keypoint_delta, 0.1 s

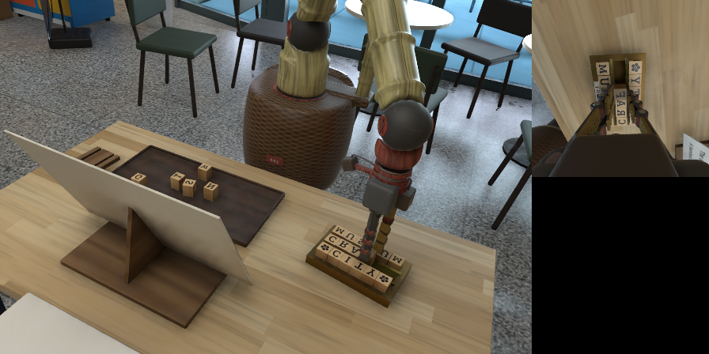R 253 597 605, 1 100 1, -59 1 -81, 25. Base. Camera 668, 4 59 81, 100 -7 0

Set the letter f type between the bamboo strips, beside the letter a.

R499507501486499479515499519
